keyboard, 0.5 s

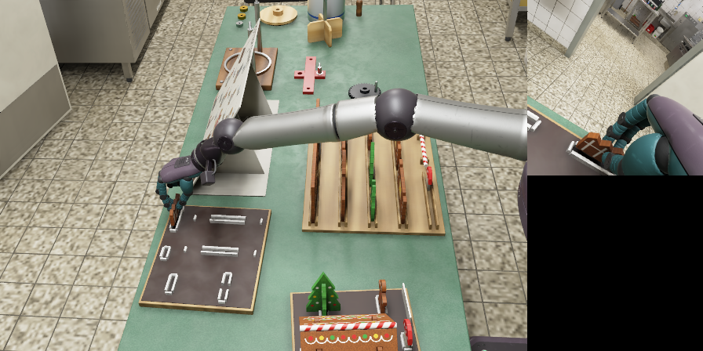R -261 991 1086, -16 99 0, -98 -16 13, 3, tips 15 37 124, 24 56 126, 6 56 125, -10 43 56, -22 42 51. Base. Camera 1058, -4 64 76, 100 6 0

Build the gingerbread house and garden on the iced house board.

> d1 f15 x3
